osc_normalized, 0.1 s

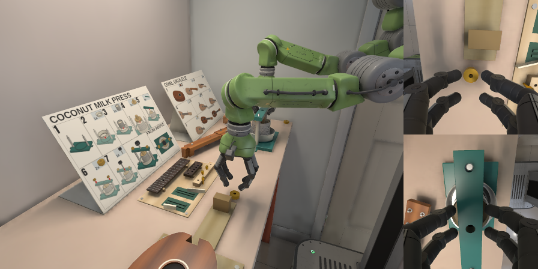R 464 -86 142, 0 0 -100, -100 1 0, 39, tips 18 -28 146, 18 27 146, -18 28 146, -18 -28 146. L 455 350 62, 0 0 -100, 100 0 0, 26, tips 19 21 147, 18 -21 147, -18 -21 147, -18 21 147. Base. Camera 319 880 440, 38 -84 -40, -91 -41 -1

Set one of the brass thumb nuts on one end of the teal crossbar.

[0.000, 0.000, 0.000, 0.000, 0.000, 0.000, 0.34, 0.000, 0.000, 0.000, 0.000, 0.012, -0.001, 0.000, 0.007, 0.000, 0.000, 0.000, 0.000, 0.000, 0.000, 0.000, 0.000, 0.000, 0.000, 0.58, 0.000, 0.000, 0.000, 0.000, 0.000, 0.000, 0.000, 0.000, 0.000, 0.000, 0.000, 0.000, 0.000, 0.000, 0.000]
